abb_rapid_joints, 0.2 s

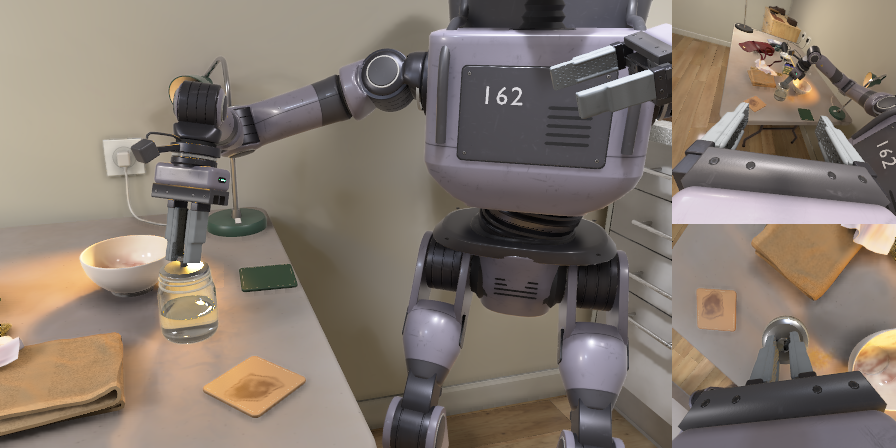R joints 26 68 -13 108 -113 91 25, 447 -443 123, 34 -2 -94, -6 -100 0, 19. L joints 54 28 -21 127 -92 76 10, 373 45 356, 21 -92 -33, -95 -27 17, 94. Torso joints 283. Camera 1114 8 441, -89 -30 -34, -32 95 -1
T_ROB_R: MoveAbsJ [25.7,68.4,-12.6,107.9,-113.4,91.3,24.7], vmax, fine, tool0;
T_ROB_R: g_MoveTo 18.8;
T_ROB_L: MoveAbsJ [54.3,28.1,-20.5,126.8,-91.8,76.3,10.3], vmax, fine, tool0;
T_ROB_L: g_MoveTo 94.0;
Set_torso [282.9];

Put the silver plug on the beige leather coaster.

T_ROB_R: MoveAbsJ [30.3,66.4,-14.8,107.7,-114.1,94.5,25.5], vmax, fine, tool0;
T_ROB_R: g_MoveTo 0.0;
